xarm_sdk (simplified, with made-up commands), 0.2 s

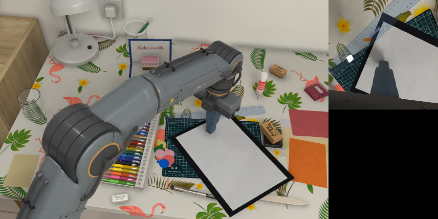R 803 33 782, 0 1 -100, 3 -100 -1, 0. Camera 244 -326 1649, 45 45 -77, 70 -71 0
arm.set_servo_cartesian([802.9, 32.5, 782.3, -179.7, 0.2, 1.8])
arm.set_gripper_position(0)

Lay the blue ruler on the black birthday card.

arm.set_servo_cartesian([817.8, 39.8, 786.7, -179.9, 0.4, -6.8])
arm.set_gripper_position(159)
